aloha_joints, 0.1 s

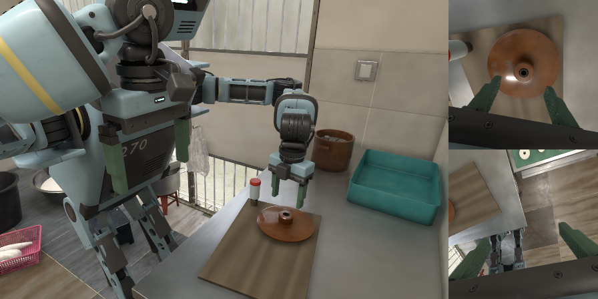R joints 131 49 -71 108 110 -115 65, 432 -250 346, 0 0 -100, 0 -100 0, 110. L joints 114 35 -92 103 88 -88 147, 495 149 107, 0 1 -100, 98 -18 0, 70. Torso joints 409. Base. Camera 734 -499 540, -53 75 -40, 82 58 1
[1.997, 0.616, -1.604, 1.796, 1.530, -1.534, 2.573, 0.63, 2.294, 0.858, -1.233, 1.881, 1.926, -2.013, 1.132, 1.00, 0.409, 0.000, 0.000, 0.000]

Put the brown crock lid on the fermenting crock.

[1.988, 0.613, -1.608, 1.796, 1.518, -1.524, 2.568, 0.63, 2.294, 0.859, -1.233, 1.881, 1.926, -2.013, 1.132, 1.00, 0.409, 0.000, 0.000, -0.001]
